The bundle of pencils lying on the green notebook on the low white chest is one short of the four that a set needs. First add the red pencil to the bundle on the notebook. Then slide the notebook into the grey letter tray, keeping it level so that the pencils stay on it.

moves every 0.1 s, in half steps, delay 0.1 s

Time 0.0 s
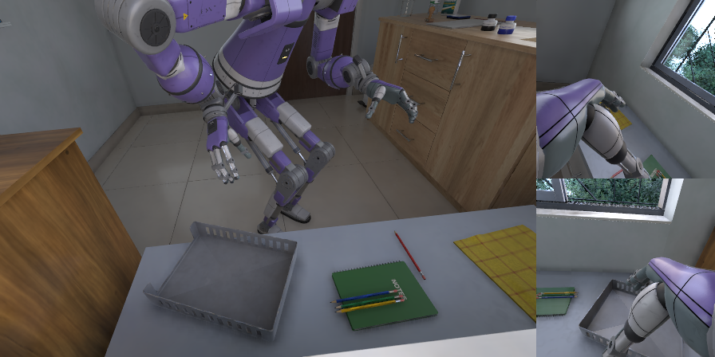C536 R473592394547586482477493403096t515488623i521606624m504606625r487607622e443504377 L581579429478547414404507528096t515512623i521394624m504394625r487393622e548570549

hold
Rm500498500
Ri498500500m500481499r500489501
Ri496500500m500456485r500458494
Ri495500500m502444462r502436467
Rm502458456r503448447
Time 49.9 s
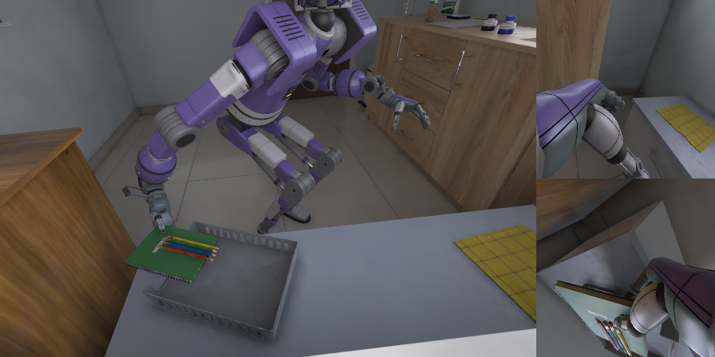C536 R408645385552487416499599484007t515529624i521551626m504551625r487550621e430571415 L623611475500564423400506505096t515512623i521394624m504394625r487393622e544587564

hold
R502502501
R506510502502500499500
R508518500507500498500t502538482
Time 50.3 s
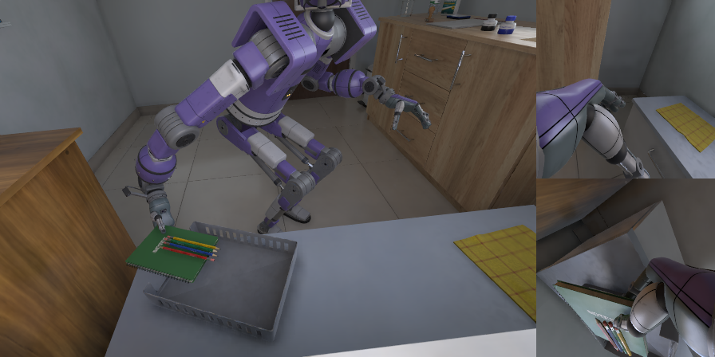C536 R408646385552487416499599484007t515529624i521551626m504551625r487550621e430572415 L623611475500564423400506505096t515512623i521394624m504394625r487393622e544586564

R508520500511500499500
R509518498510500501500
R509516498509500504500
R511516497509500504500
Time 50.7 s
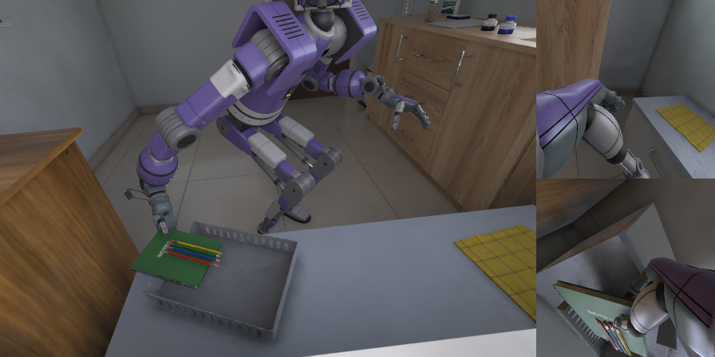C536 R409650385552493415499600492007t515529624i521551626m504551625r487550621e430572413 L623611475500564423400506505096t515512623i521394624m504394625r487393622e544587564

R511514497509500506500
R507510498507500506500
R507508498
hold
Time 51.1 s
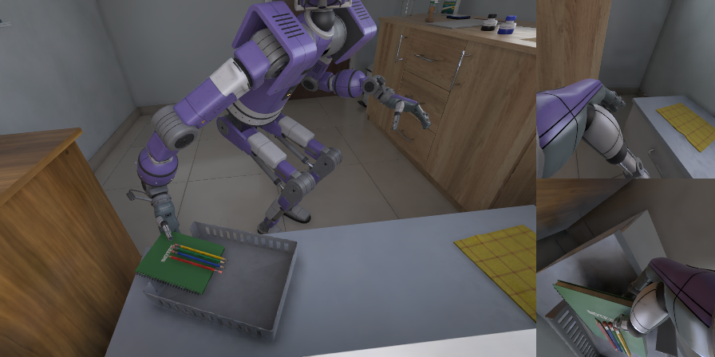C536 R411653384552503415493600499006t515529624i521551626m504550625r487549621e431569408 L623611475500564423400506505096t515512623i521394624m504394625r487393622e544586564

hold
hold
R503498495509500504500t500520494i499489496m500498499r500499499
R503494495520500511500t500499500i500499500m500499500r500499500
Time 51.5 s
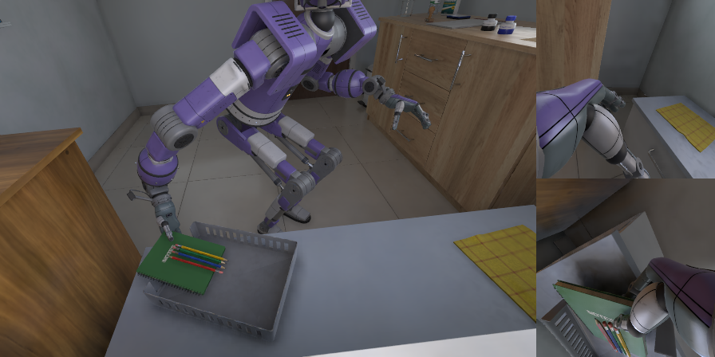C536 R411654385552505415493600501007t515529624i521551626m504550625r487549621e431569408 L623611475500564423400506505096t515512623i521394624m504394625r487393622e544587564

R503490495520500511500i500501500m500500499r500501500 L500500500
R502490499518500509500t500498500i500502501m500501500r500501500
R501492496518500509500t500499499i500506501m500502499r500502500
R501494496518500509500t500498499i500504500m500503500r500503499
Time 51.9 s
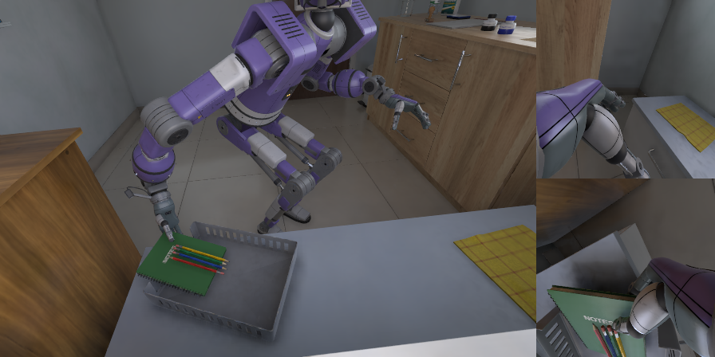C536 R412653384550523417484597517011t515526625i521553626m504553625r487552622e432560398 L623611475500564423400506505096t515512623i521394624m504394625r487393622e544586564

R503494495517500506500t500495500i500512499m500510500r500511500
R504494493517500506500t500492500i500517497m501517500r500515500
R504494493516500508500t500489500i500523496m501523499r501524500
R504494493516500508500t500486500i500525495m501524497r501524498
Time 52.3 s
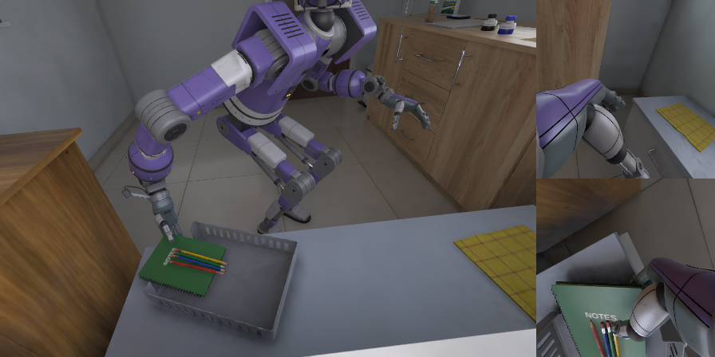C536 R412652383548536420479593530032t515520624i521569625m504567626r487566622e434554391 L623611475500564424400506505096t515512623i521394624m504394625r487393622e544586564

R504494491516500508500t500484500i500521498m500521498r502526497
R506496491516500508500t500483500i500520499m500519500r502524497
R506498493515500506500t500487500i500514500m500521500r500511500
R506500493515502506500t500494500i500510500m500520500r499503502
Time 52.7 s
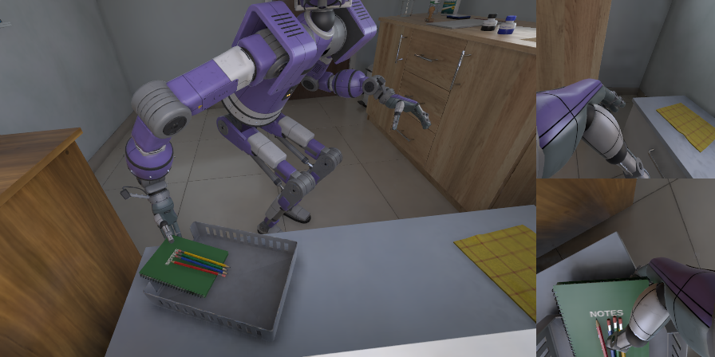C536 R413651381546548425473588540073t515501624i521594622m505585624r489594619e437548384 L623611475500564423400506505096t515512623i521394624m504394625r487393622e544586564

R506502493517502506500t500499500i500510500m499518499
R503502495515502506500t500502500m499516499
R490504506i499508500m499514499r500499500
R477506519502500501500i500507500r500499500
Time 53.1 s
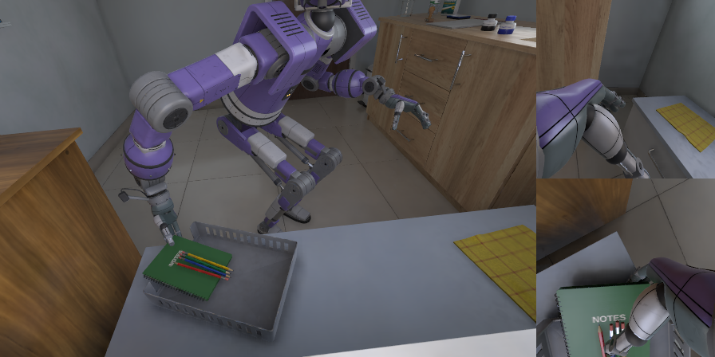C536 R414650379543558430470582549084t515499624i521598624m504598624r488596621e440542380 L623611475500564423400506505096t515512623i521394624m504394625r487393622e544586564

R464506526i500506500m500509500
R462506527m500508500r500498500
R461506529i501506499m500507500
R461508529
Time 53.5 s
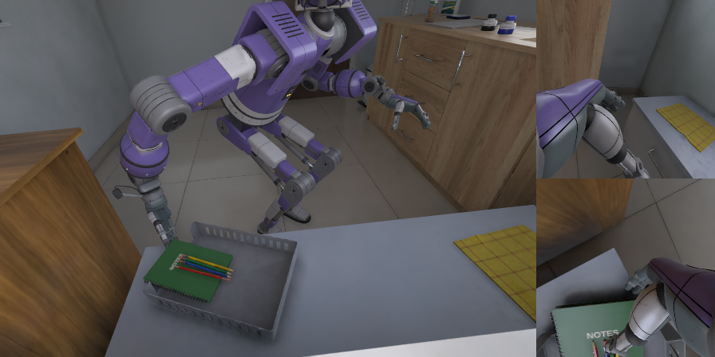C536 R407650384543558431470581550082t515499624i520596626m503598625r488595621e438545382 L623611475500564423400506505096t515512623i521394624m504394625r487393622e544586564

R462506527m501506500
R467504522i502507498m501496500
R479504515i501503499m500491501
Ri500495500
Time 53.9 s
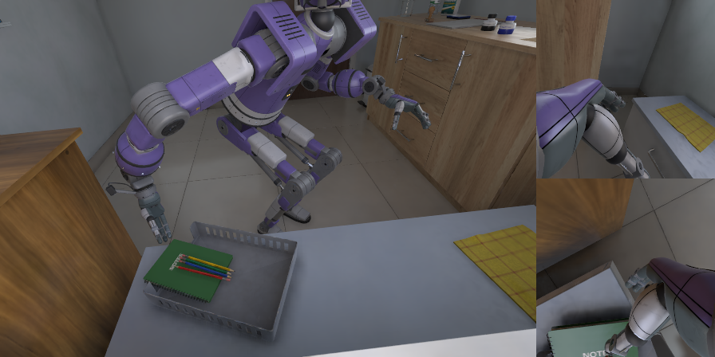C536 R400651389543558431470581550087t515499624i521601625m504601625r488595621e435549387 L623611475500564423400506505096t515512623i521394624m504394625r487393622e544586564

Ri499494501m500495500
hold
R501498498500498500500
R501496488503490503500i500499500
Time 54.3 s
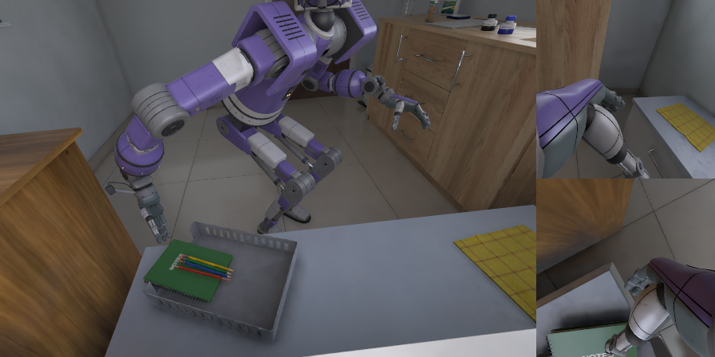C536 R399651389543558431470581549080t515499624i521595625m504594625r488595621e434550388 L623611475500564424400506505096t515512623i521394624m504394625r487393622e544586564

R502492476504480507500
R502490468506472510500
R502490468506472508500
R504492468506472508500
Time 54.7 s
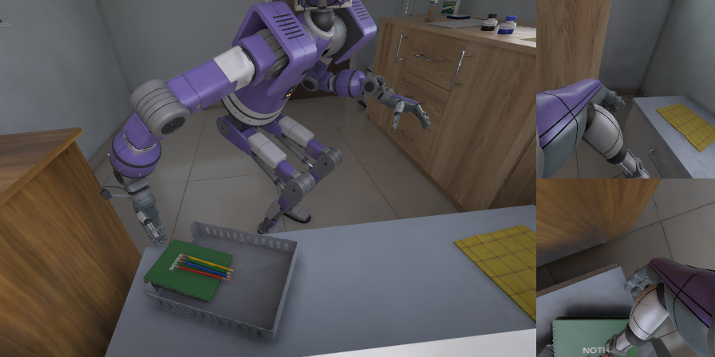C536 R400649384550563440458578547080t515499624i521594625m504594625r488595621e436547385 L623611475500564424400506505096t515512623i521394624m504394625r487393622e544586564

R505496466506470508500
R503498464508470508500
R503498466508470510500
R505498466506470510500
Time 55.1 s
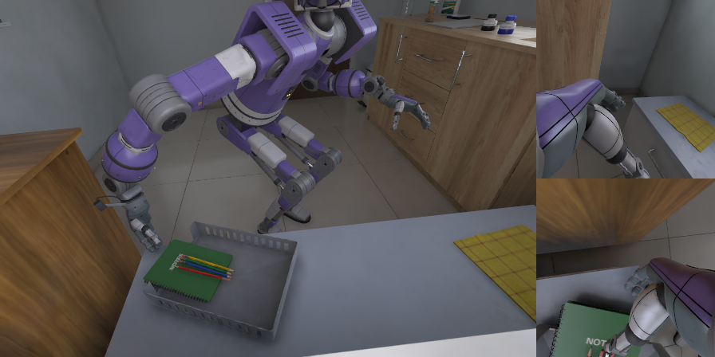C536 R401649377558570458442572538080t515499624i521594625m504594625r488595621e439543381 L623611475500564423400506505096t515512623i521394624m504394625r487393622e544586564

R505498464506470508500
R505500464506470508500
R509500467506472508500
R516500469506476508500
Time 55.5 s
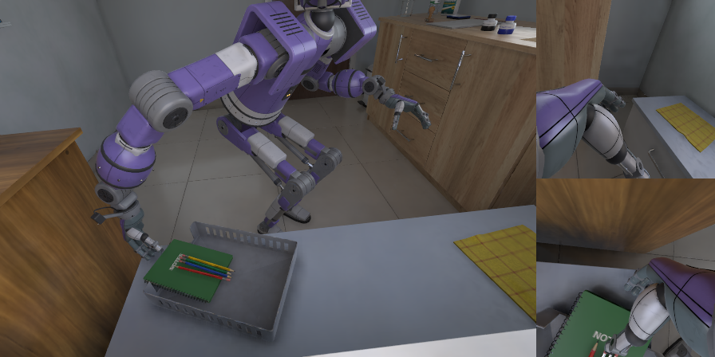C536 R402649371561574472431567529080t515499624i521594625m504594625r488595621e440542379 L623611475500564423400506505096t515512623i521394624m504394625r487393622e544586564

R528498472505484505500
R539498479501492502500
R545500485
R547502487
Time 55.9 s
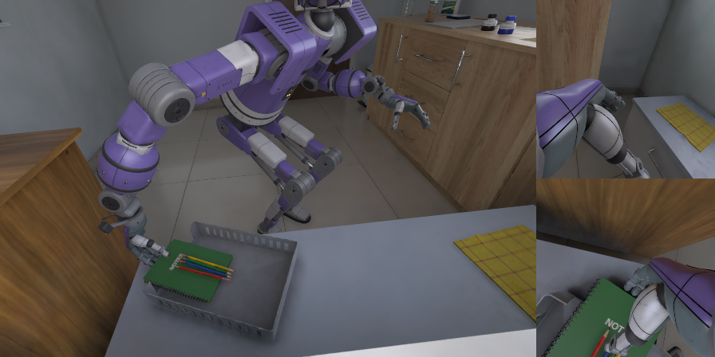C536 R409649366561577481426564523080t515499624i521594625m504594625r488595621e443538376 L623611475500564424400506505096t515512623i521394624m504394625r487393622e544586564

R549502486
R549500488
R549500488
R547502487
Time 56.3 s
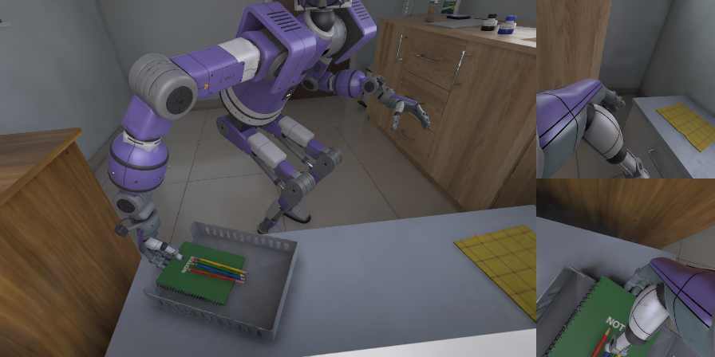C536 R419649363561577480427564523080t515499624i521595625m504595625r488595621e446533374 L623611475500564424400506505096t515512623i521394624m504394625r487393622e544586564

R544502489
R537502491i500499500
R529502493
R516500496
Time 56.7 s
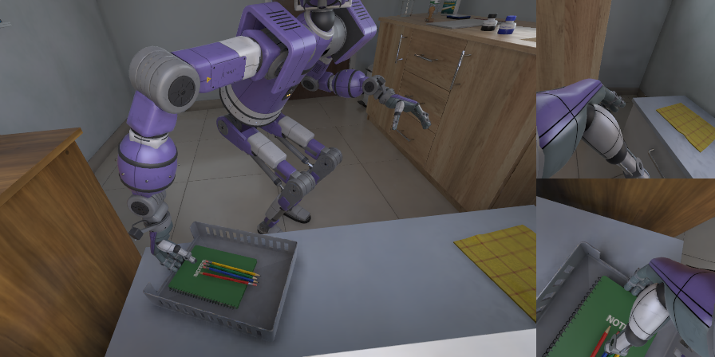C536 R428649361561577480426564523080t515499624i521594625m504594625r488595621e448529372 L623611475500564423400506505096t515512623i521394624m504394625r487393622e544586564

R507500498
hold
hold
R491484502t500497500i500502500m500502500r500503500
R484464506t500492500i501509500m500509501r500508500
